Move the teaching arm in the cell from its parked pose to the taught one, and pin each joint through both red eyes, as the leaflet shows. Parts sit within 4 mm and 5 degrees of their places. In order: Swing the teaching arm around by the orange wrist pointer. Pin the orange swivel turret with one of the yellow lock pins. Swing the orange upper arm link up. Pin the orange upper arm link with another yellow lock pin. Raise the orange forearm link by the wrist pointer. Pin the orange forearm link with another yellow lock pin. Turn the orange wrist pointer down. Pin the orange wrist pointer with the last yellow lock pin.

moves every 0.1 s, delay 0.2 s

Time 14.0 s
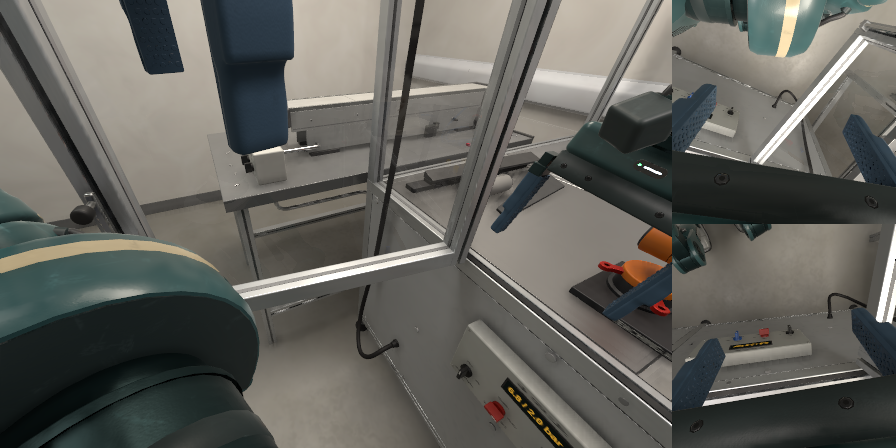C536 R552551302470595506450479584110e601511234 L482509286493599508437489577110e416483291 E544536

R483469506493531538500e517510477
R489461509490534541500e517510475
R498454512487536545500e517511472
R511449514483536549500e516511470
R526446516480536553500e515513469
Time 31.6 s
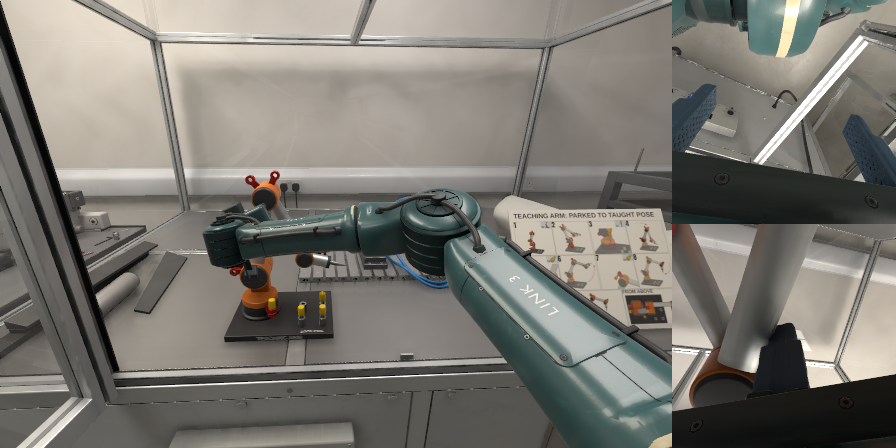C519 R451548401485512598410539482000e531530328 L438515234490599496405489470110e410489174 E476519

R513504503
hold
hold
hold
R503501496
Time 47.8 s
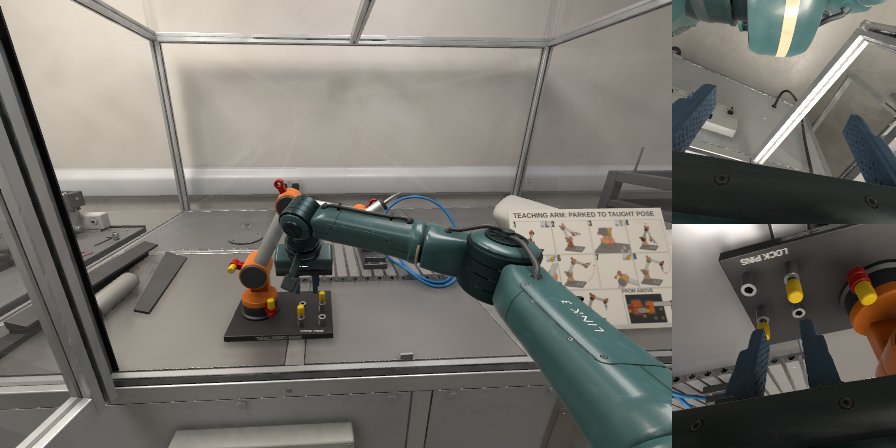C519 R480588386496593536400498494028e547545333 L438515234489599496405489470110e409489174 E476519

R497524506497500500500
R500523506
R500519505
R499513504
R500508503
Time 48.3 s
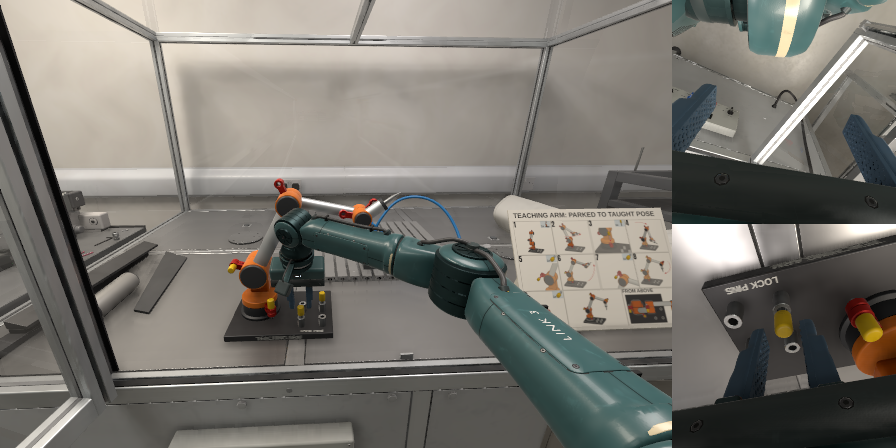C519 R477599388497596526400499494028e541550333 L438515234490599496405489470110e409489174 E476519

R500504501
hold
hold
hold
hold
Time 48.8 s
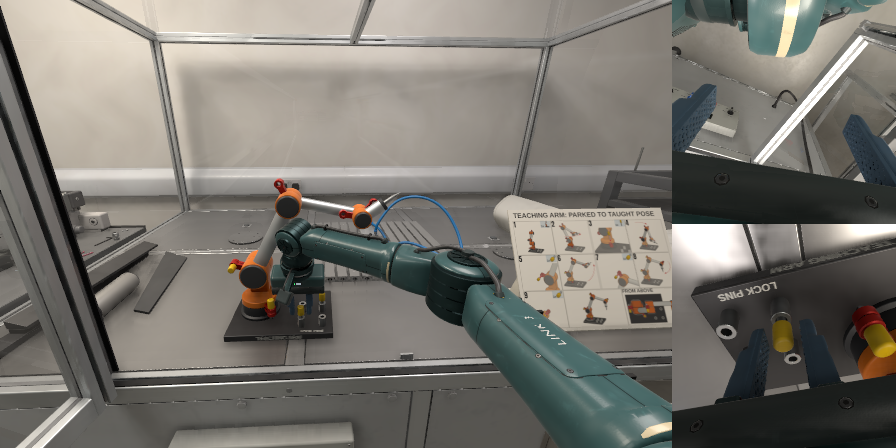C519 R477603389497596527400499494028e540552333 L438515234490599496405489470110e409489174 E476519

R501499499500500500472
hold
hold
hold
R499499500
R500495500
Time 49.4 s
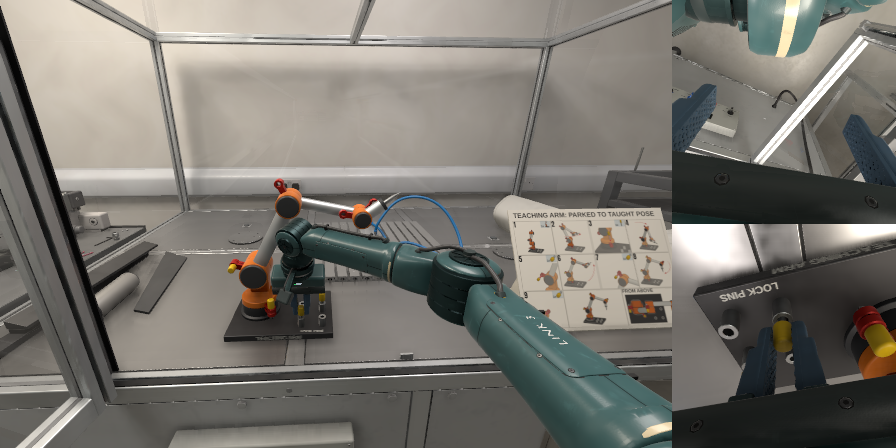C519 R477603389497596527400499494015e541552333 L438515234490599496405489470110e409489174 E476519

R500490500
R500484500
R500480499501500500500e501486500
R500478495507499499500e511486500
R501478490513498498500e519488500
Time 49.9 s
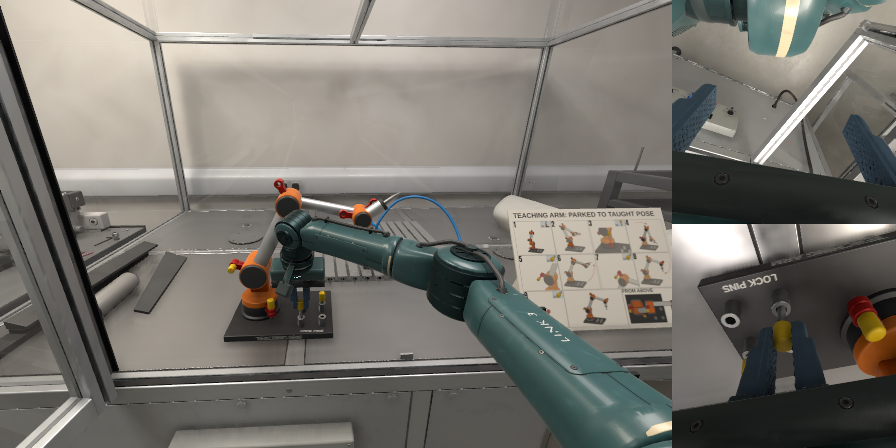C519 R477597389497596527400498494014e541550333 L438515234490599496405489470110e409489174 E476519

R502478487516497498500
R501478487517497498500
R500477488518497498500
R499475489519497498500
R498472494518497498500
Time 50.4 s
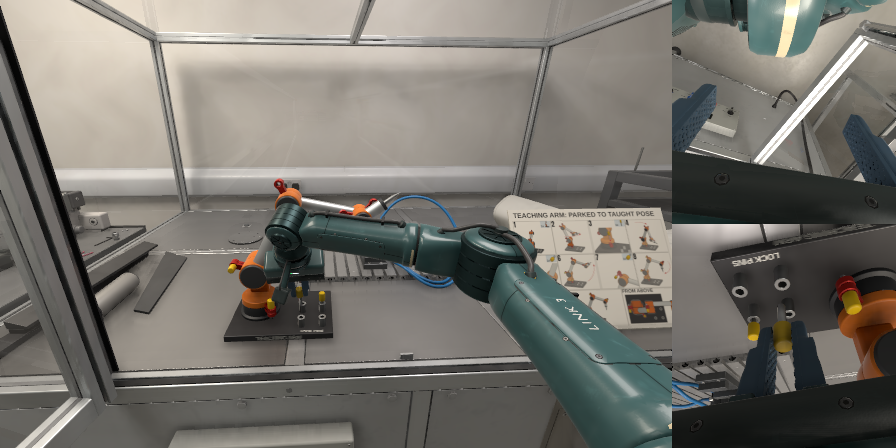C519 R477585383498586551401504490014e549543333 L438515234490599496405489470110e409489174 E476519

R496470498518497497500
R494469501519497498500
R493468502519497498500e497486498
R493467502518497498500e497484497
R493466502518497498500
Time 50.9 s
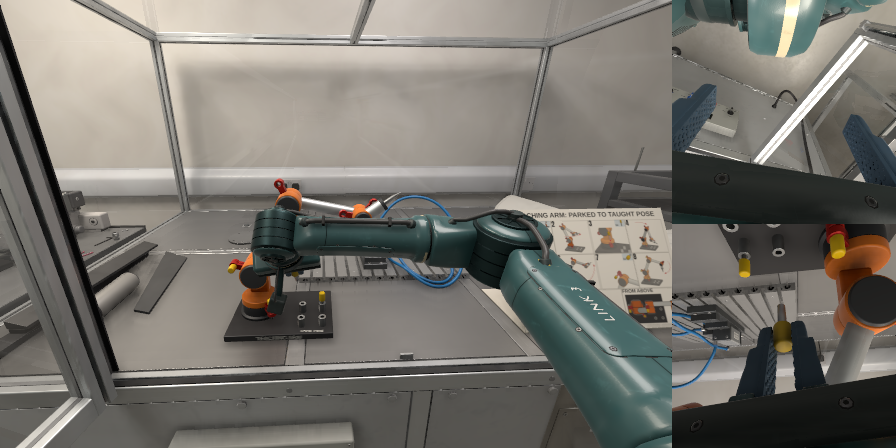C519 R475568381497560580402512487014e551536332 L438515234490599496405489470110e409489174 E476519

R493467502519497498500
R493467502519497498500
R493467501519497498500
R493466500519497497500e496488497
R493466500519497497500e497487497
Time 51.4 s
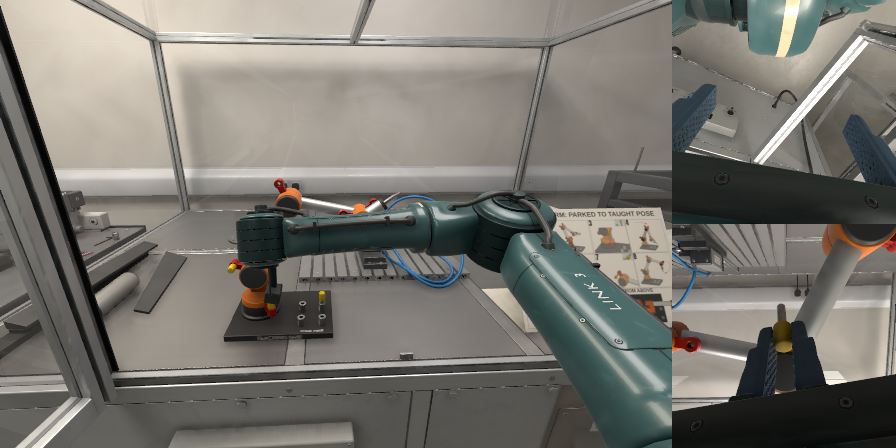C519 R471549382494530595403521487014e550530330 L438515234490599496405489470110e409489174 E476519

R493467501518497498500e497490497
R493469502518497498500e498493498
R494472505518497498500e498495498
R495479512518497498500e499497499
R496487517517497498500e500504501
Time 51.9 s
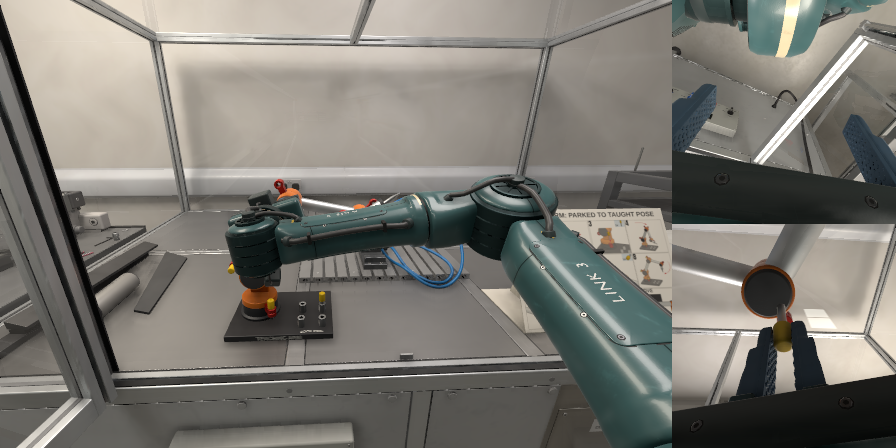C519 R468532383489496599405529491014e548525329 L438515234490599496405489470110e409489174 E476519

R498494517514497499500e500506502
R499498514509498499500
R500498507505499499500
hold
R500500500
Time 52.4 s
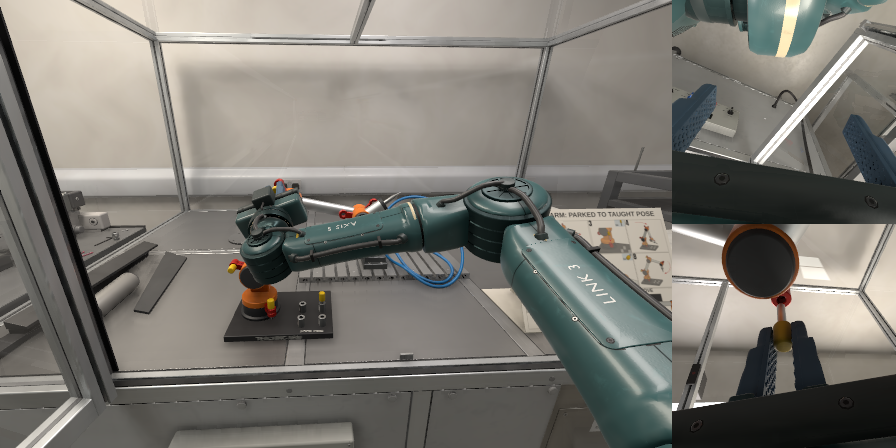C519 R466528390485475596406533494014e547527330 L438515234490599496405489470110e409489174 E476519

hold
R500501501
R500500503
R499500506
R499500508
R499500510499500500500
R499500513
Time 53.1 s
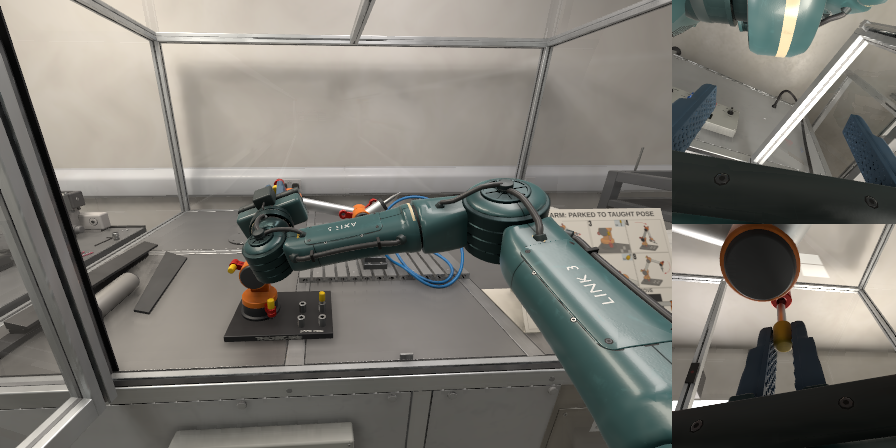C519 R466528392485475596406533494014e547527330 L438515234490599496405489470110e409489174 E476519

R499500514
R499500514
R499501513
R500500509
R500500505
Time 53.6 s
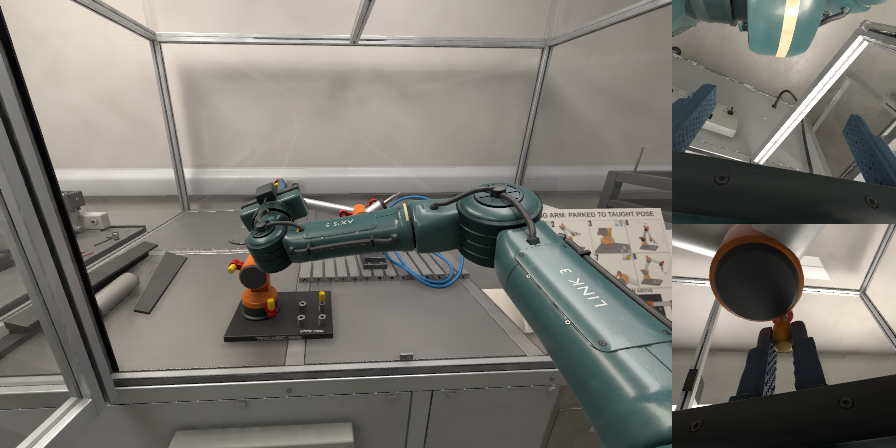C519 R466528399485475596406533494014e546529330 L438515234490599496405489470110e409489174 E476519

hold
hold
R500500501500500500511
hold
hold
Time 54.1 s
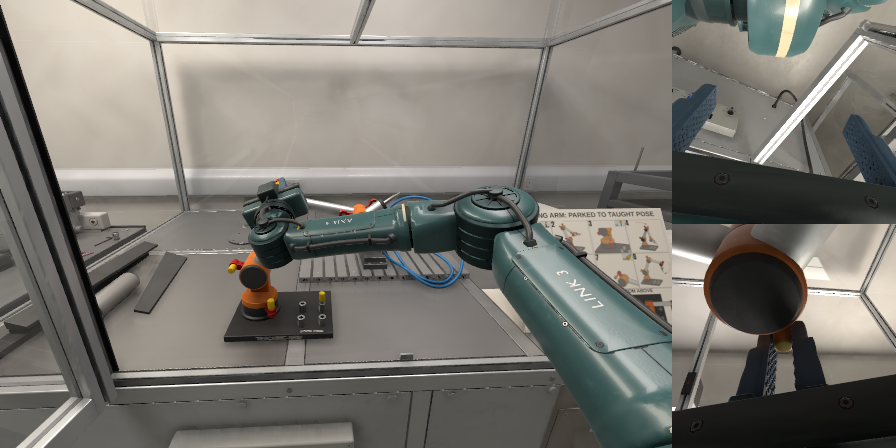C519 R466528401485475596406533493014e545529330 L438515234490599496405489470110e409489174 E476519

hold
R500500498
R500500493e500496499
R501500487e501495499
R503501482500501498500e505495499
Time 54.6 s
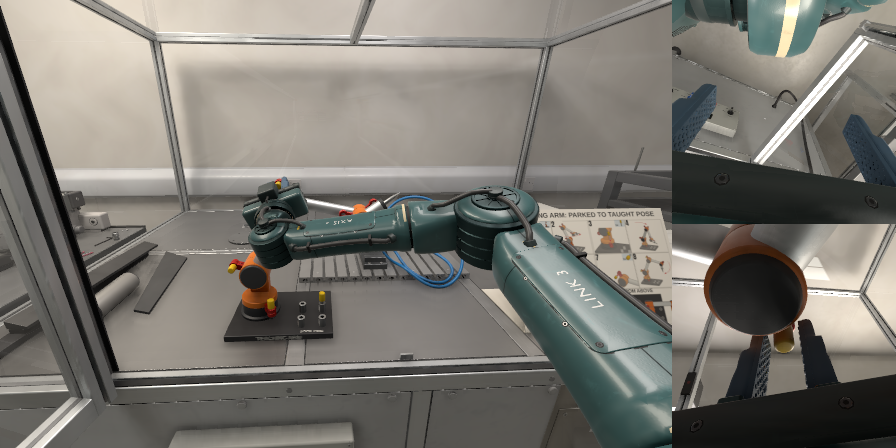C519 R466528401485475596406533493025e545529330 L438515234490599496405489470110e409489174 E476519

R507502480500501495537e509493498
R513505487500502490500
R518507494500503485500
R520508499499504482500
R520509499499503481500
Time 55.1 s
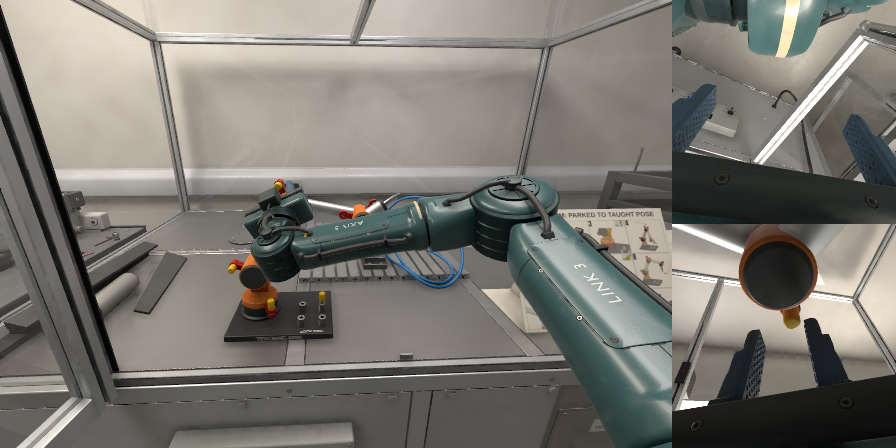C519 R470530393484477596410543495040e550526329 L438515234490599496405489470110e409489174 E476519

R521508499499503481500
R521509500499504482500e517490494
R521509500499504482500e515491494
R520509499499503482500
R521509499499503482500e520501496
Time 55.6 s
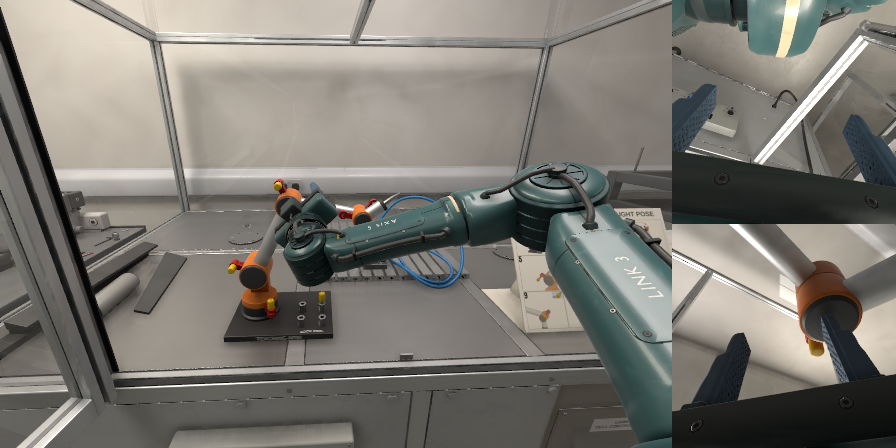C519 R482535392484485597433574500062e561521326 L438515234490599496405489470110e409489174 E476519

R521508499500503482500e520505497
R521508499500504481500e520507497
R521508499499504481500e519506496
R521509499499503482500e518505495
R522508500499503482500e519507495
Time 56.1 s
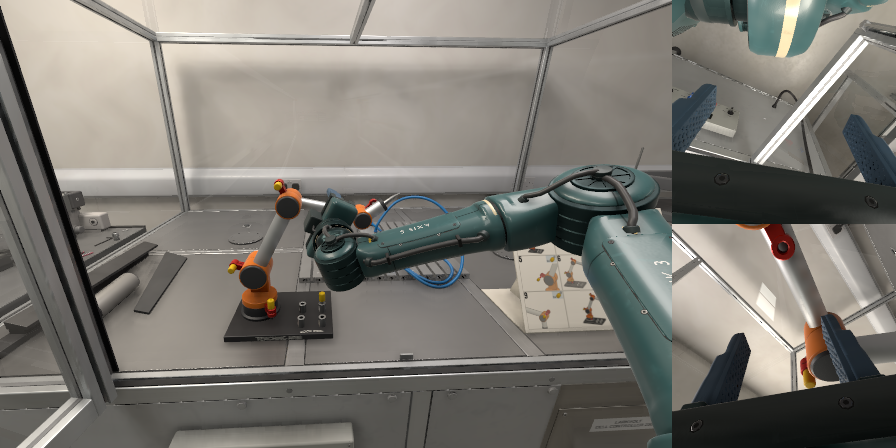C519 R492540391485491598459591503062e570522325 L438515234490599496405489470110e409489174 E476519

R522509500499503482500e518509496
R522510502499504482500e518510496
R522510505500504482500e515509496
R522511508500503482500e515509495
R520511510499503483500e513509496
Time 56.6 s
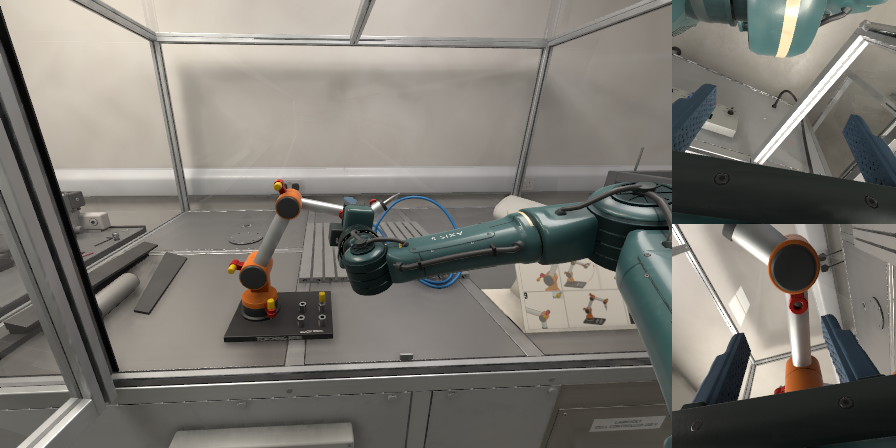C519 R504545392489497599492600503062e580526322 L438515234490599496405489470110e409489174 E476519

R517510513499503486500
R511506518500502491500
R505503522500501495500
R501501519
R500500514
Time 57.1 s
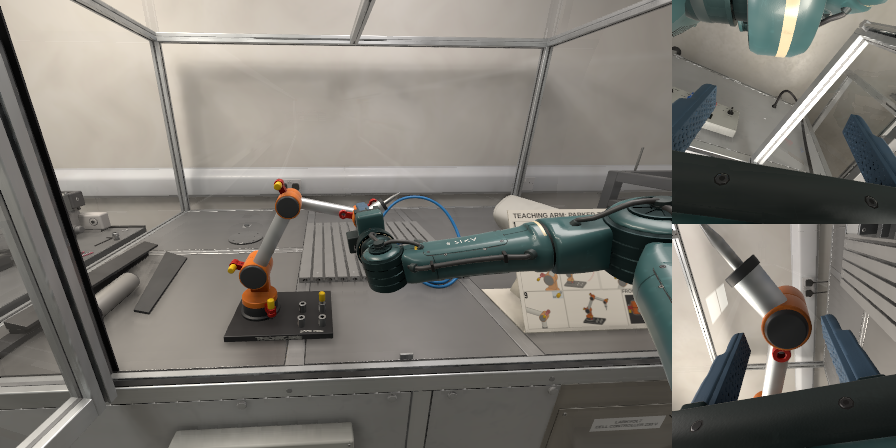C519 R513549401493499600518598502062e584530321 L438515234490599496405489470110e409489174 E476519

R499500507
hold
hold
hold
R499500501
R498500501500500500470
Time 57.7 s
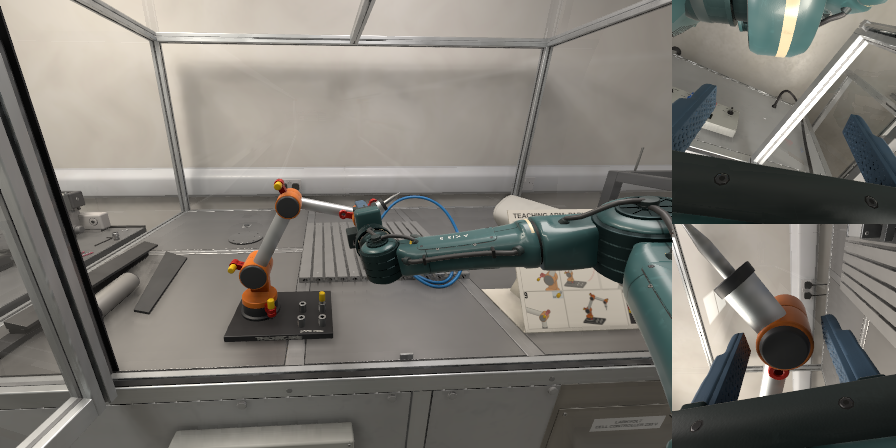C519 R513549404493499600518598502062e583530322 L438515234490599496405489470110e409489174 E476519

hold
hold
hold
hold
hold
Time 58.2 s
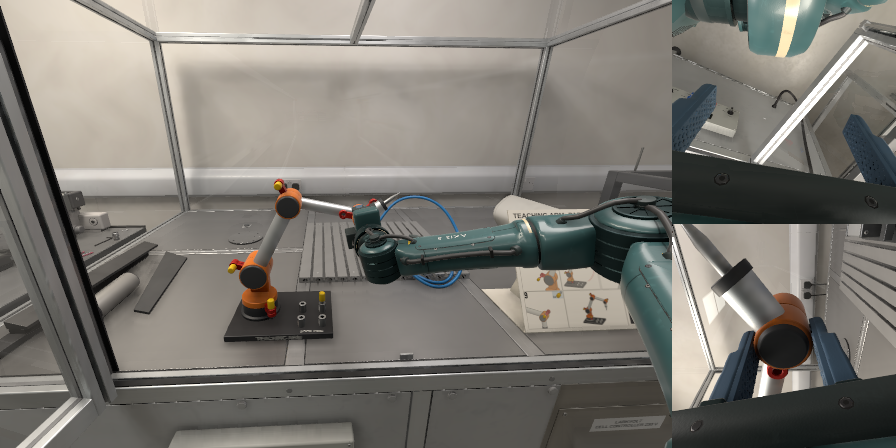C519 R512549405493500600519598502043e583530322 L438515234490599496405489470110e409489174 E476519

hold
R500499499500500506500
R500499498499500515500
R500499498498499525500
R500499498498499534500e504509500
R500499499498500541500
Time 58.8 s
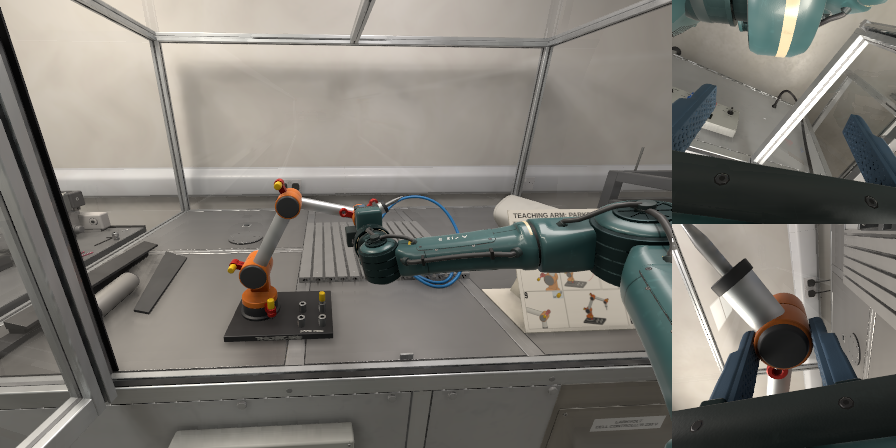C519 R512549404494500600504600501043e583532322 L438515234490599496405489470110e409489174 E476519

R500499499497500545500
R499499499497499547500e503514501
R499500499497499547500
R499500499497499547500
R499500499497499547500e503513500
